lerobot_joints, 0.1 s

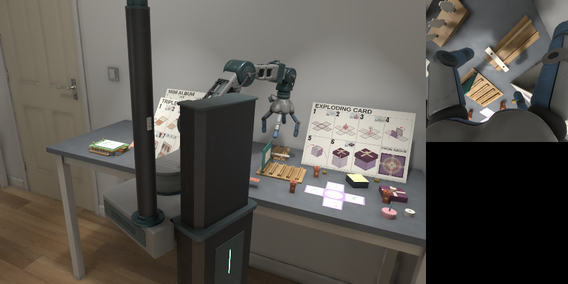R joints 77 19 41 62 0 78 61, 51 -645 133, 0 0 -100, -92 -40 0, 126, tips 0 -72 158, 124 0 138, 0 73 157, -124 0 138. Torso joints 582. Base. Camera -678 553 557, 66 -68 -33, -71 -70 3
{"j1.pos": 76.8, "j2.pos": 18.7, "j3.pos": 40.5, "j4.pos": 61.6, "j5.pos": 0.1, "j6.pos": 77.8, "j7.pos": 60.6, "grip.pos": 79, "thumb_x.pos": 0.0, "thumb_y.pos": -72.3, "thumb_z.pos": 157.6, "index_x.pos": 124.3, "index_y.pos": 0.0, "index_z.pos": 137.8, "middle_x.pos": 0.0, "middle_y.pos": 72.8, "middle_z.pos": 157.5, "ring_x.pos": -124.3, "ring_y.pos": 0.0, "ring_z.pos": 137.8, "t1.pos": 582.3, "forward.pos": 0.0, "left.pos": 0.0, "turn_left.pos": 0.0}

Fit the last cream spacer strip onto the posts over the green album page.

{"j1.pos": 77.0, "j2.pos": 18.6, "j3.pos": 41.2, "j4.pos": 61.2, "j5.pos": 0.1, "j6.pos": 77.5, "j7.pos": 60.2, "grip.pos": 79, "thumb_x.pos": 0.0, "thumb_y.pos": -71.9, "thumb_z.pos": 157.6, "index_x.pos": 124.2, "index_y.pos": 0.0, "index_z.pos": 137.9, "middle_x.pos": 0.0, "middle_y.pos": 73.0, "middle_z.pos": 157.8, "ring_x.pos": -124.2, "ring_y.pos": 0.0, "ring_z.pos": 137.9, "t1.pos": 582.3, "forward.pos": 0.0, "left.pos": 0.0, "turn_left.pos": 0.0}
